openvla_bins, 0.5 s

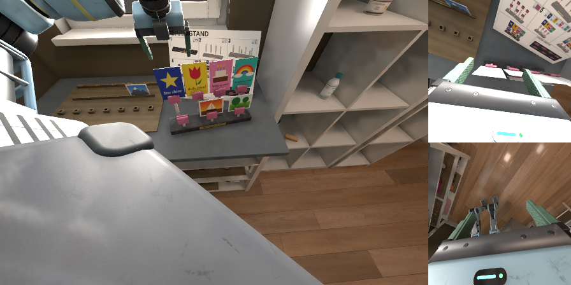R 362 154 130, 0 58 82, 78 51 -36, 110. L -140 -279 444, -7 26 96, 98 -15 11, 107. Base. Head 38 54. Camera 483, 0 -59 -81

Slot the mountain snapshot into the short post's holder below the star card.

128 128 128 128 128 128 255 50 120 180 128 134 134 254 128 128 128 128 128
